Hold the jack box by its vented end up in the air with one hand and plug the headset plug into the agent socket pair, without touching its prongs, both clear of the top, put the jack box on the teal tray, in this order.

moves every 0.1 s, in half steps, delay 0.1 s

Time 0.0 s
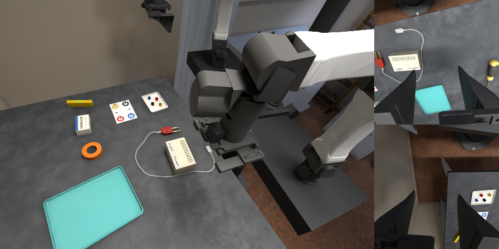C550 R488599470501600501536500407075 L537599315500600501537501407075

hold
R499502487497498503500 L491500499503496507500
R495504467495496509500 L477500501505488517500
R498508436491488515500 L464498497510480530500
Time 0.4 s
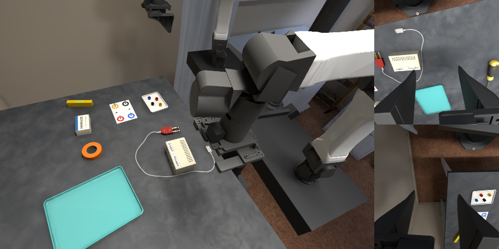C550 R488599469501600501536500407075 L537599315500600501537501407075

R501510402488478518500 L457496490513470542500
R509512369485468521500 L455492480514462550500
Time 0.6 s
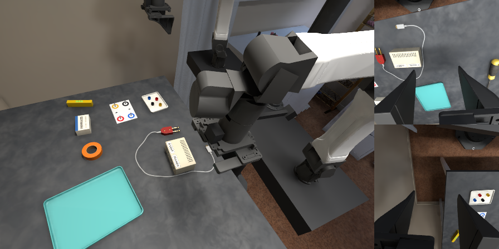C550 R488601466500600500540500408075 L535600315495600502540504408075

R515514345483460522500 L453488469516456556500
R520518332482456520500 L451486466517454558500
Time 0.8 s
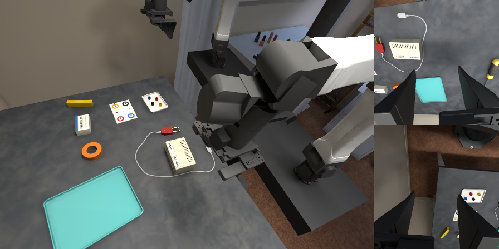C550 R489601457496600497549499413075 L534600313485599504547511413075

R523520324483452518500 L453486463517454558500
R521522323483450518500 L456486462516454556500
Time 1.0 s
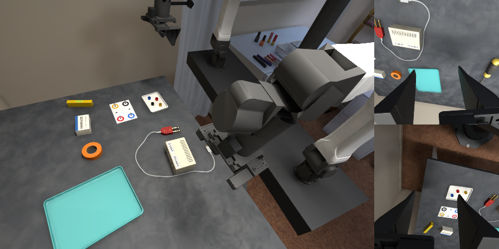C550 R491603444493600493560499420075 L532599310473596505555520419075

R516526321485448515500 L458484461516456556500
R517530320485448515500 L460482460516456556500
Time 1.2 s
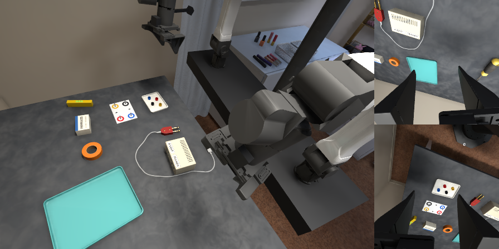C550 R493604431491599489572499430075 L530599307461592504561529426075

R519538319486446512500 L461478458516456556500
R520540321487444512500 L463476457517456558500
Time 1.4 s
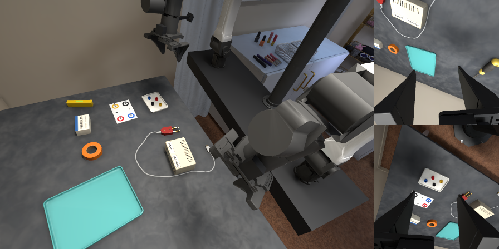C550 R496606419490598485582499442075 L529599303451587502565538434075

R518534322485438515500 L464474454517456558500
R517526320483436518500 L466474453515454559500
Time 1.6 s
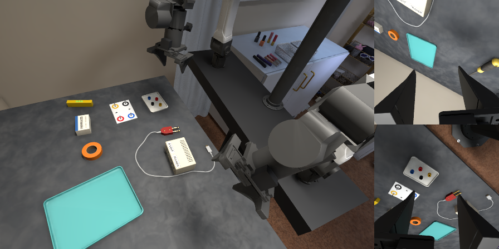C550 R499610407492598482589499455075 L528599300442581499567547443075

R517526320483434518500 L467472451515454559500
R522530320485434517500 L467468451513454559500
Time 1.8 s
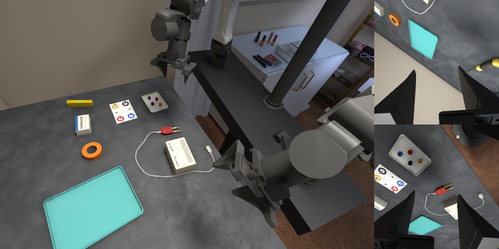C550 R501612394492597478595501469075 L528599297433574494567557452075

R526534321487434516500 L470466447514454561500
R530538326486434514500 L473462444512452562500
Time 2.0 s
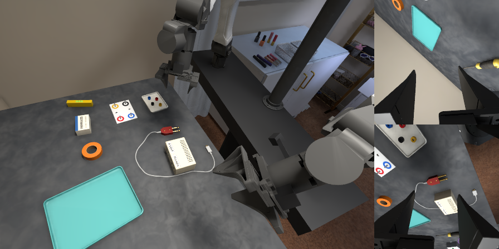C550 R503614382492596474599504485075 L527599294427567489565565462075

R532540329488434513500 L477460438510450563500
R533540333488436513500 L481458437510450563500
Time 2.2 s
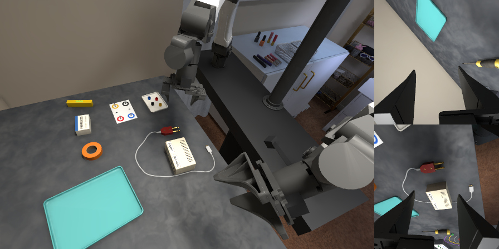C550 R506617370494595471600507500075 L526599290421559482561574471075

R533540331487438512500 L482454436509450563500
R532544340487444512500 L487462436510448561500
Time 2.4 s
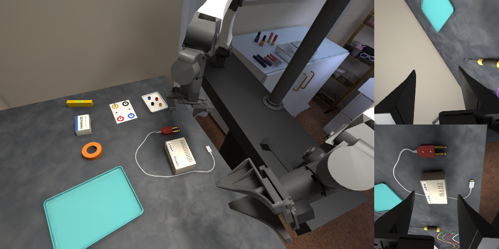C550 R509620358495595468598510514075 L526598287417550474555581480075

R532548355487452510500 L490476437513448557500
R525550386490464506500 L493492447513454549500
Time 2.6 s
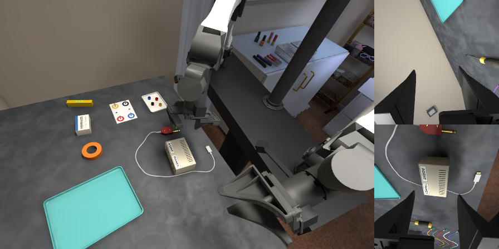C550 R511622346497593464595513526075 L525598283415541467547587488075

R519552419493476503500 L496506458514460540500
R514554455498486501500 L501522476512472525500
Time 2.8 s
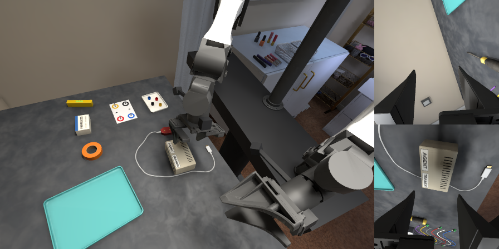C550 R513626338498593462593516534075 L525600281415535460540592496075

R511556489506492498500 L506536493511482511500
R510550504507496497500 L507532501508490503500
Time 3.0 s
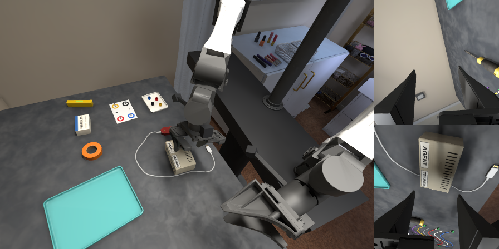C550 R514629335499593462592516536075 L525603279417533455536593502075

L503522503504496500500
hold
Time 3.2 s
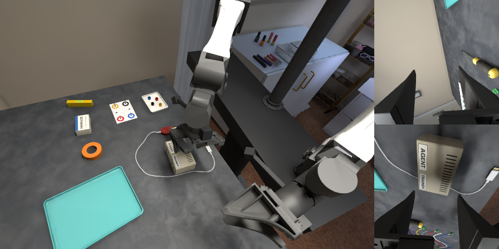C550 R514631335499593463592516537075 L526606279418534455536593505075

hold
R505530502
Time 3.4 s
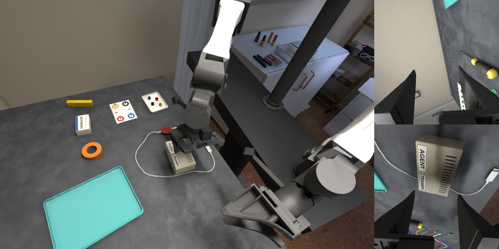C550 R514631336499593463592515537075 L526606279418534455536593505075

R494534502504504500500
R481540501503512501500 L501506502
R477550501503514503500
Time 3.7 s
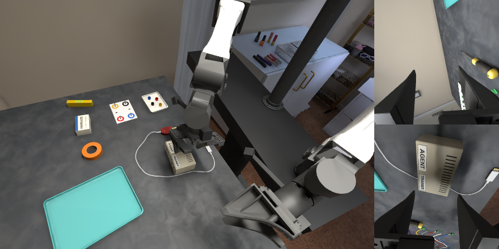C550 R514631336499593463592516537075 L526606279418534454536593505075

R476556499
R477560503503506503500
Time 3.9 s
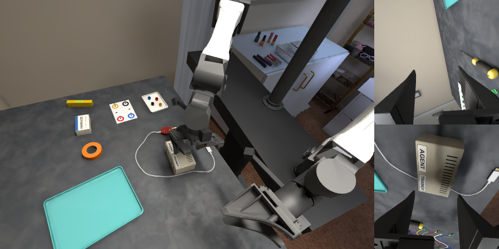C550 R513632335498593463592516535075 L526606279418534454536593505075

R479558506503500503500
R479548502
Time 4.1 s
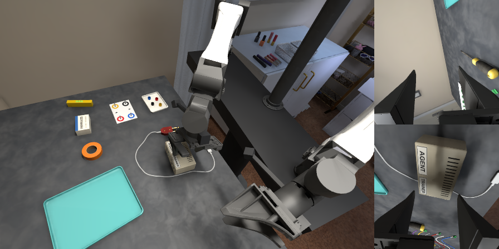C550 R512635335497593463593516534075 L526606279418534454536593505075

R480538498
R488534498504496498500
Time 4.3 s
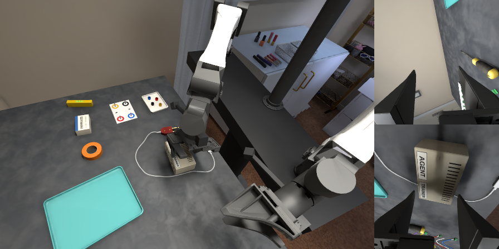C550 R511637335497593463593516533075 L526606279418534454536593505075

R497530503505496491500
R506528509507496484500
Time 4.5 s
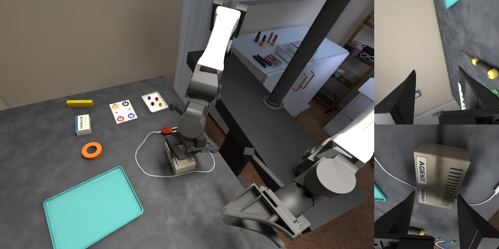C550 R511639335497593464593516534075 L526606279418534454536593505075

R512530513511498478500
R515536515513498473500
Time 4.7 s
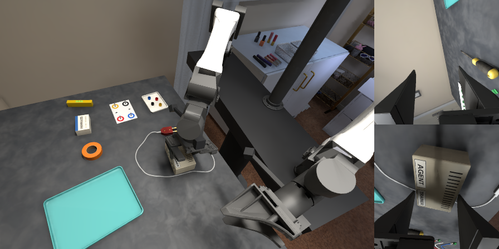C550 R511640335499594465593514535075 L526606279418534454536593505075

R513540516516498470500
R505540511513500473500
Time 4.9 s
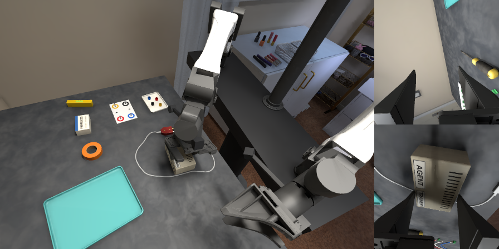C550 R511641335503594465593510535075 L526606279418534454536593505075

R498538505510500481500
R495530504
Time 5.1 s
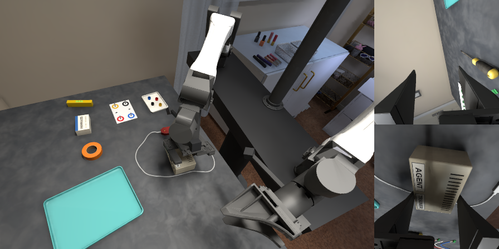C550 R511643335508594467594505535075 L526606279418534454536593505075

hold
hold
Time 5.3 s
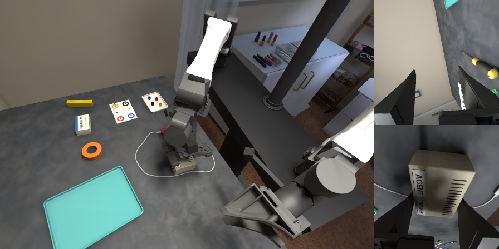C550 R510645335510594469594501535075 L526606279418534454536593505075

R501512502
R501514502503500497479
